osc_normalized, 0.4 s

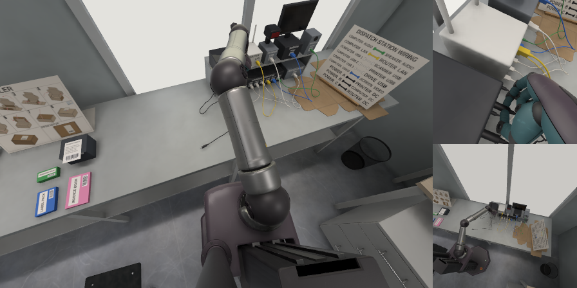R 774 -53 188, 22 35 -91, 21 -93 -31, 0, tips 17 37 106, 19 56 108, 6 45 63, -11 43 55, -22 42 51. Base. Head -6 61. Camera 9 147 750, 48 -5 -87, -11 -99 0

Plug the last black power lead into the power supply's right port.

[0.000, 0.000, 0.000, 0.000, 0.000, 0.000, 0.80, -0.007, -0.119, 0.046, -0.020, 0.119, 0.035, 0.000, -0.006, 0.018, 0.001, -0.014, 0.015, -0.003, -0.013, 0.011, 0.000, 0.000, 0.000, 0.000, 0.000]
